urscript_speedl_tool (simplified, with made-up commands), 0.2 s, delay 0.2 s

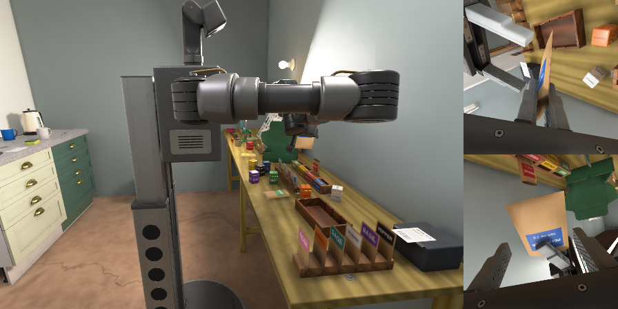R 301 193 950, 45 39 80, -88 2 48, 83. L 325 190 995, 10 64 -76, 37 68 63, 10. Base. Camera 483, 0 28 96, 100 1 0

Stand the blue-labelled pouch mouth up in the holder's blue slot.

right: speedl(in_tool([0.085, -0.211, -0.026, -0.12, 0.04, 0.40]), a=5)
right: rq_move(0)
left: speedl(in_tool([0.006, 0.070, 0.020, -0.14, 0.21, 0.63]), a=5)
left: rq_move(234)
set_base([0.000, 0.000, 0.00])
